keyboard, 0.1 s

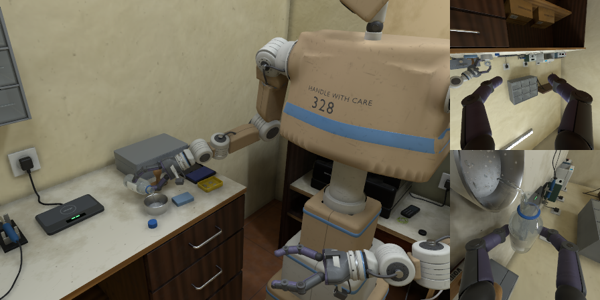R -288 590 935, -87 38 -32, -26 -90 -35, 42, tips 0 -31 145, 0 28 146. L 122 561 540, -95 24 18, -20 -5 -98, 80, tips 0 49 146, 0 -48 146. Camera 1431, 0 44 90, 100 0 0

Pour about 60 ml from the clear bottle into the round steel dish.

R> r1 x15
